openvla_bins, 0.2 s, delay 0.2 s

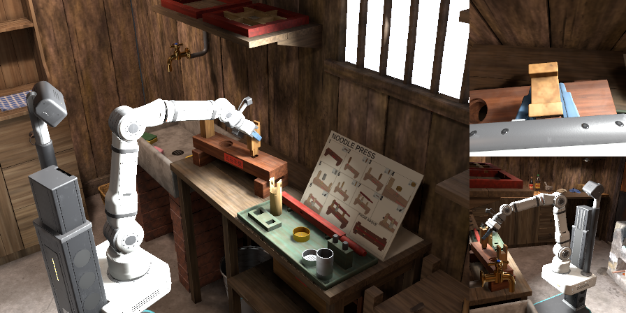R 79 -78 2124, 54 40 75, 68 32 -66, 28. Camera 1129, -5 -88 -47

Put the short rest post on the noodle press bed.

128 131 130 128 128 128 30
